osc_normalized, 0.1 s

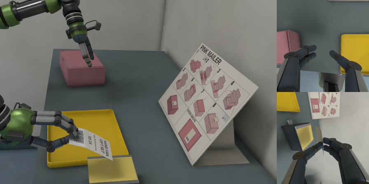R 625 -231 178, 96 17 -21, 21 3 98, 0, tips 0 -7 144, 12 6 146, -12 6 147. L 604 267 184, 32 14 -94, 14 -98 -10, 34, tips 0 26 146, 12 -25 147, -12 -25 147. Base. Camera 735 -836 584, 5 90 -43, 100 -2 9

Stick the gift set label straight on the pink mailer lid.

[-0.002, 0.003, 0.002, 0.000, 0.000, 0.000, 1.00, 0.000, 0.000, 0.000, 0.000, 0.000, 0.000, 0.000, 0.000, 0.000, -0.002, 0.004, 0.000, 0.000, 0.000, 0.000, 0.47, 0.000, 0.000, 0.000, 0.000, 0.000, 0.000, 0.000, 0.000, 0.000, -0.036, 0.095, -0.002]
